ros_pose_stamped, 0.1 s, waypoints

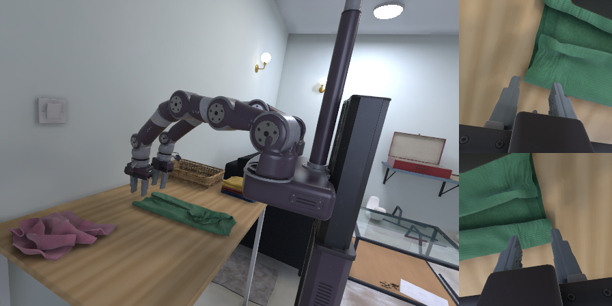R 601 -65 67, 6 10 -99, 100 -5 6, 41. L 606 54 69, 7 -10 -99, -99 -9 -6, 40. Base. Camera -28 756 463, 33 -92 -19, -92 -36 14
right_pose: {position: {x: 0.6006, y: -0.0650, z: 0.0675}, orientation: {x: -0.722, y: -0.690, z: -0.056, w: 0.013}}
right_gripper: {position: 0.0405}
left_pose: {position: {x: 0.6057, y: 0.0539, z: 0.0689}, orientation: {x: 0.736, y: -0.674, z: 0.060, w: 0.013}}
left_gripper: {position: 0.0402}
base: {forward: 0.0000, left: 0.0000, turn_left: 0.000}

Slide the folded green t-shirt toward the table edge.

right_pose: {position: {x: 0.6116, y: -0.0671, z: 0.0631}, orientation: {x: -0.707, y: -0.704, z: -0.063, w: 0.014}}
left_pose: {position: {x: 0.6112, y: 0.0461, z: 0.0647}, orientation: {x: 0.708, y: -0.703, z: 0.064, w: 0.013}}
base: {forward: -0.0001, left: 0.0001, turn_left: 0.000}
